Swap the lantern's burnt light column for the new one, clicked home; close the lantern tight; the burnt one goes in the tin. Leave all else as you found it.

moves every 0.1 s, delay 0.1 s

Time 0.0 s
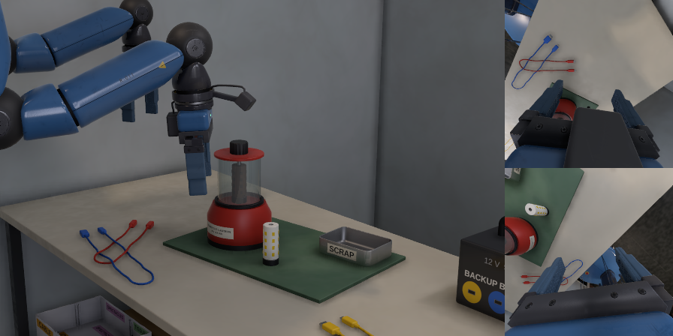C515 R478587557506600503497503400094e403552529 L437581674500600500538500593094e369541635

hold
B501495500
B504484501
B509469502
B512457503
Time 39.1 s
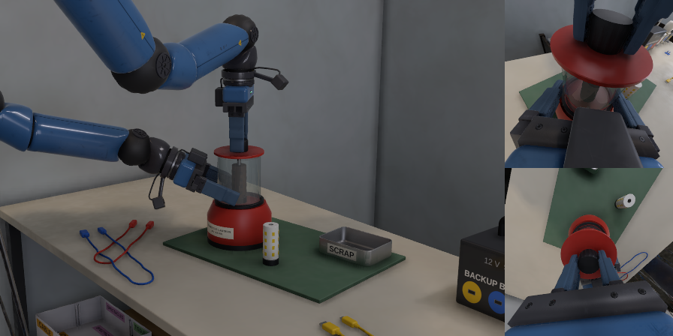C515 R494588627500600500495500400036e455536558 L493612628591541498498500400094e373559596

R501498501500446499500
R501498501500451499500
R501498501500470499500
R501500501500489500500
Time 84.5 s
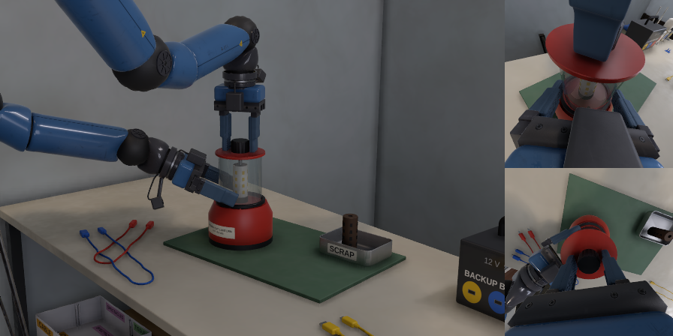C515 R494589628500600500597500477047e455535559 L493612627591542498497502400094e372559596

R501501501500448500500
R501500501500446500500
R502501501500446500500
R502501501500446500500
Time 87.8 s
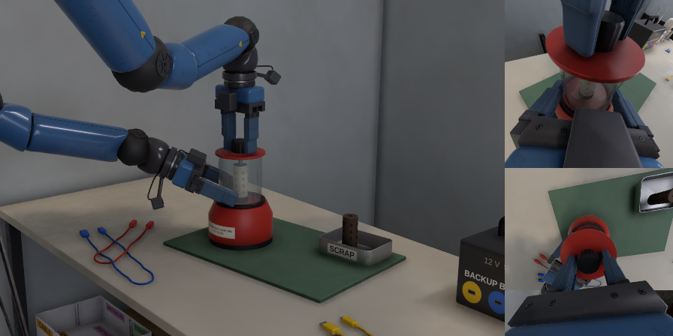C515 R494589628500600500574500433042e455535558 L493612627591542498497502400094e372559596

R502501501500501500463
hold
R502501501500504500500
R502501501500523500500
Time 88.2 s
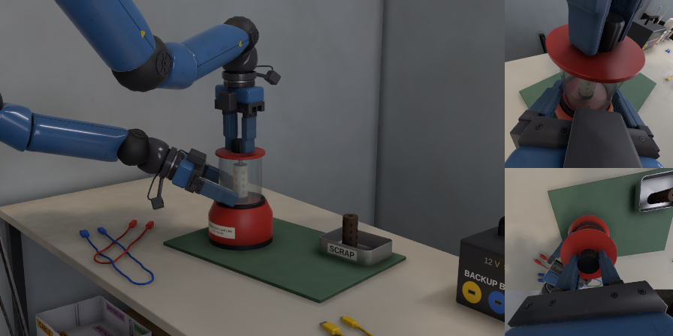C515 R494589628500600500574500432037e455535559 L493612627591542498497502400094e372559596

R502501501500543500500
R502501501500552500500
R502501501500555500500
R502501501500555500500
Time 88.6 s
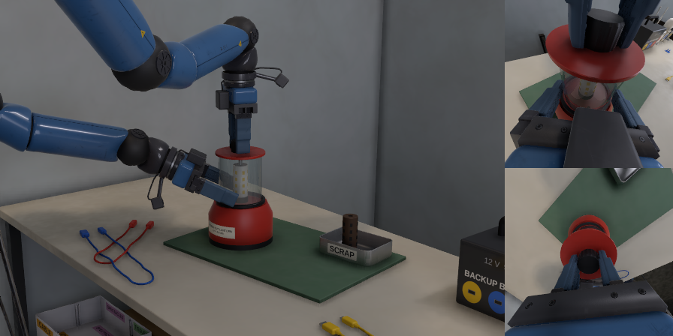C515 R494589628500600500518500402037e455535559 L493612627591542498497502400094e372559596

R502501501500554500500
R502501500500554500500
R502501500500555500500
R502501500500555500500
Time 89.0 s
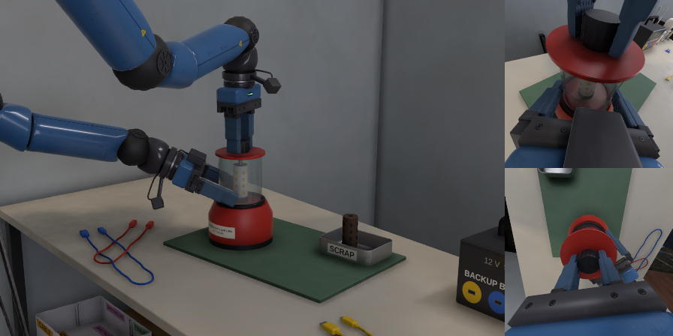C515 R494589628500600499439500421037e455535559 L493612627591542498497502400094e372559596

R502501500500554500500
R502501499500554500500
R501501499500554500500
R501501499500555500500
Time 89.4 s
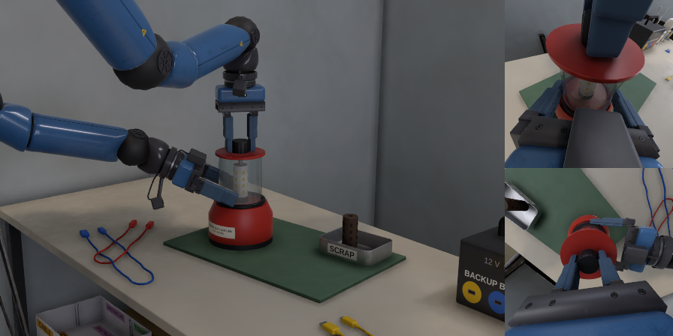C515 R494589628500600500400500492037e455534559 L493612627591542498497502400094e372559596

R501501499500555500500
R501501499500554500500
R500501499500554500500
R500501499500555500500
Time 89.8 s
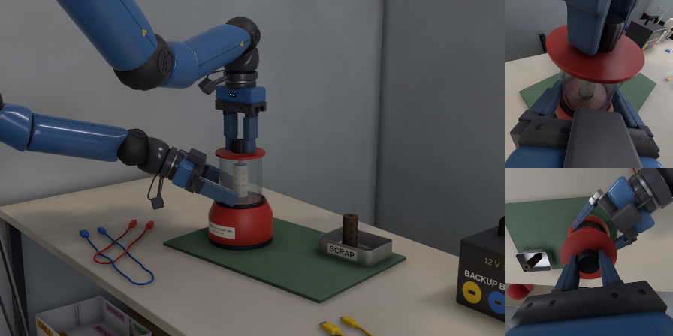C515 R494589628500600500420500561037e455535559 L493612627591542498497502400094e372559596

R500501499500555500500
R500501500500554500500
R500501500500554500500
R500501500500554500500
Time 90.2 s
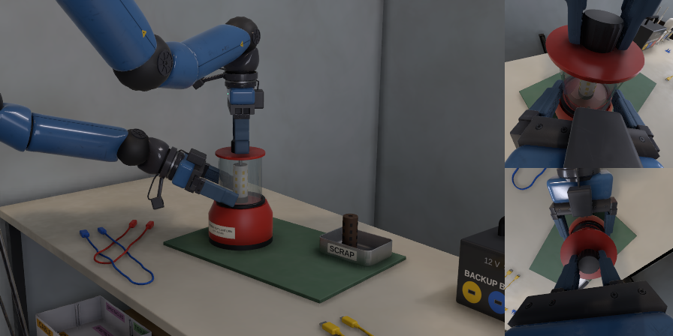C515 R495589628500600500502500600037e455535559 L493612627591542498497502400094e372559596

R500501500500554500500
R500501500500555500500
R500501501500555500500
R500501501500554500500
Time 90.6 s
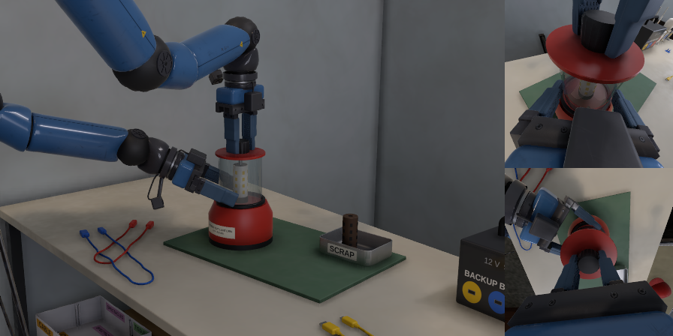C515 R495590628500600500576500565037e455535559 L493612627591542498497502400094e372559596

R500501501500554500500
R500501501500554500500
R501501501500550500500
R501501501500531500500
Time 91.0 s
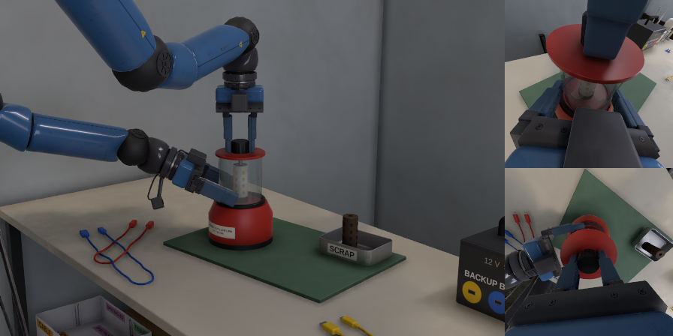C515 R494590628500600500600500498037e455535559 L493612627591542498497502400094e372559596

hold
hold
R501501501500500500500
hold
R501501501500500500510
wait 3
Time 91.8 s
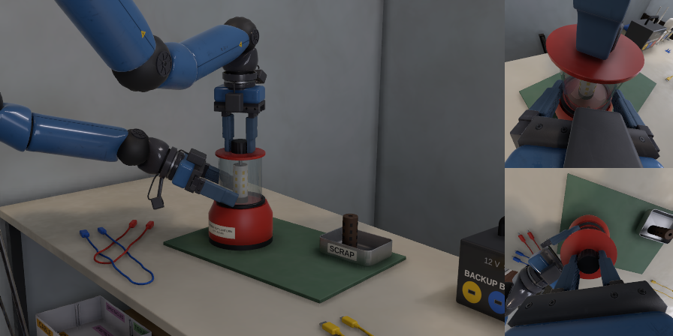C515 R494590628500600500596500470037e455535559 L493612627591542498497502400094e372559596

hold
hold
R501501502500496500500
R501501502500477500500
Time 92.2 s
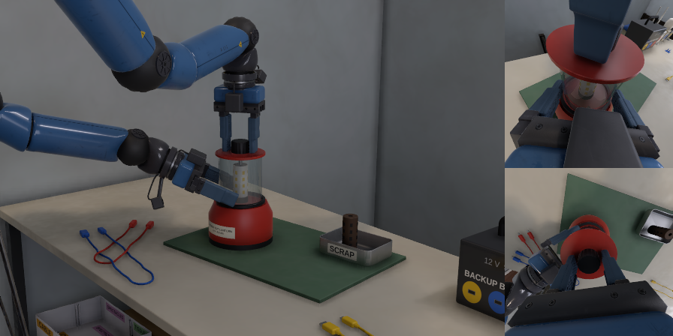C515 R494590628500600500596500470047e455535558 L493612627591542498497502400094e372559596

R502501501500457500500
R502501501500447501500
R501501501499446501500
R501501501500446500500
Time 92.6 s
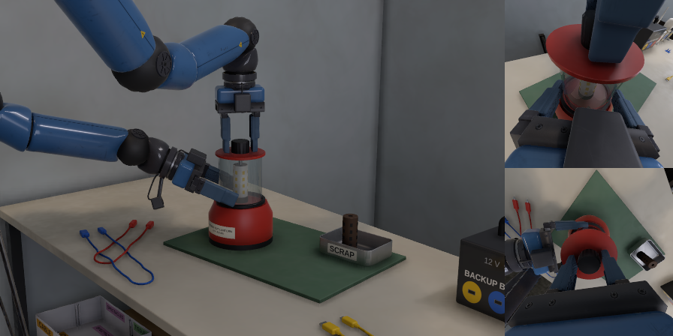C515 R494590628500600500597500526047e455535558 L493612627591542498497502400094e372559596

R501501501500446500500
R501501501500446500500
R501501501500445500500
R502501501500445500500
